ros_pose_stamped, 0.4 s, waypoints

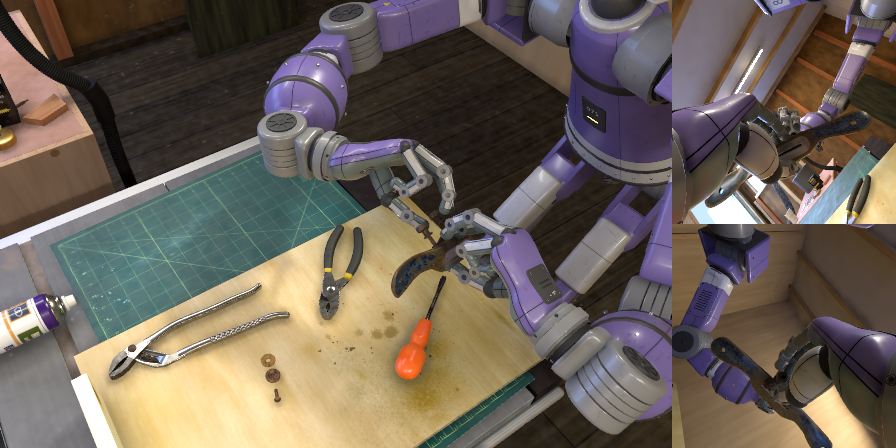R 513 105 1064, -6 93 -37, -67 24 70, 22, tips 15 28 124, 24 65 126, 7 65 126, -10 40 66. L 522 164 1052, 26 -83 -49, 25 54 -80, 24, tips 15 -30 124, 23 -66 125, 6 -71 125, -10 -43 55. Camera 892 459 1618, -37 -55 -75, -84 55 1
right_pose: {position: {x: 0.5129, y: 0.1052, z: 1.0641}, orientation: {x: -0.315, y: 0.767, z: 0.530, w: 0.179}}
right_gripper: {position: 0.0218}
right_thumb: {thumb_x: 0.0147, thumb_y: 0.0282, thumb_z: 0.1243}
right_index: {index_x: 0.0236, index_y: 0.0647, index_z: 0.1256}
right_middle: {middle_x: 0.0066, middle_y: 0.0654, middle_z: 0.1256}
right_ring: {ring_x: -0.0098, ring_y: 0.0403, ring_z: 0.0656}
left_pose: {position: {x: 0.5218, y: 0.1636, z: 1.0519}, orientation: {x: 0.050, y: 0.861, z: -0.474, w: 0.176}}
left_gripper: {position: 0.0238}
left_thumb: {thumb_x: 0.0154, thumb_y: -0.0301, thumb_z: 0.1237}
left_index: {index_x: 0.0233, index_y: -0.0665, index_z: 0.1255}
left_middle: {middle_x: 0.0060, middle_y: -0.0712, middle_z: 0.1247}
left_ring: {ring_x: -0.0100, ring_y: -0.0430, ring_z: 0.0553}

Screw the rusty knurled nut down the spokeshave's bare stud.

right_pose: {position: {x: 0.5120, y: 0.1060, z: 1.0660}, orientation: {x: -0.625, y: 0.548, z: 0.395, w: 0.393}}
right_gripper: {position: 0.0222}
right_index: {index_x: 0.0237, index_y: 0.0650, index_z: 0.1258}
right_middle: {middle_x: 0.0066, middle_y: 0.0658, middle_z: 0.1256}
right_ring: {ring_x: -0.0098, ring_y: 0.0407, ring_z: 0.0659}
left_pose: {position: {x: 0.5215, y: 0.1640, z: 1.0524}, orientation: {x: 0.050, y: 0.860, z: -0.475, w: 0.177}}
left_gripper: {position: 0.0090}
left_thumb: {thumb_x: 0.0179, thumb_y: -0.0536, thumb_z: 0.1149}
left_index: {index_x: 0.0225, index_y: -0.0593, index_z: 0.1238}
left_middle: {middle_x: 0.0057, middle_y: -0.0532, middle_z: 0.1166}
left_ring: {ring_x: -0.0099, ring_y: -0.0422, ring_z: 0.0558}
